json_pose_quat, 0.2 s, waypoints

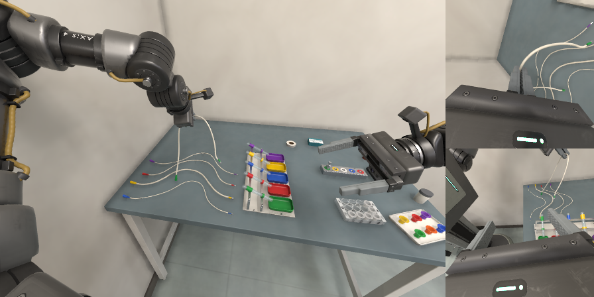R 486 -101 286, -24 90 -37, 95 29 10, 110. L 618 329 280, 73 18 -66, -60 -29 -75, 3. Camera 132 31 544, 76 28 -58, 35 -94 0
{"right": {"position": [0.486, -0.101, 0.286], "rotation": [0.424, -0.468, -0.683, -0.366], "gripper": 0.110}, "left": {"position": [0.618, 0.329, 0.280], "rotation": [0.306, -0.754, 0.511, -0.279], "gripper": 0.003}}

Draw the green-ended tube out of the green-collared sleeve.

{"left": {"position": [0.668, 0.349, 0.272], "rotation": [0.312, -0.746, 0.514, -0.287], "gripper": 0.000}}
